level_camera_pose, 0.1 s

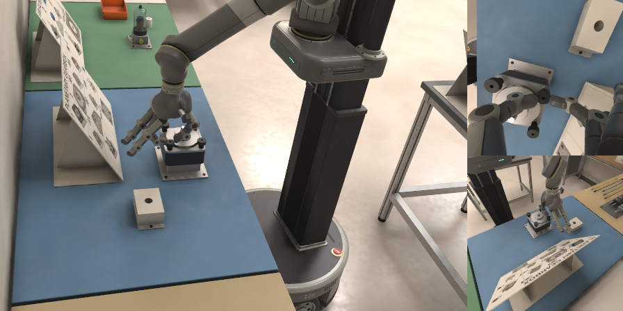R -72 924 1279, 0 100 0, -89 0 -45, 19, tips 0 -25 158, 30 124 158, 0 17 160, -30 121 161. Base. Camera 1044, 7 59 80, 99 -12 0
R482731570500600500411500455019t500500500i500500500m500500500r500500500 B500500500

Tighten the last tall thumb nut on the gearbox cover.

R482731570500600500404500473004t500514493i500493506m500480486r500496503
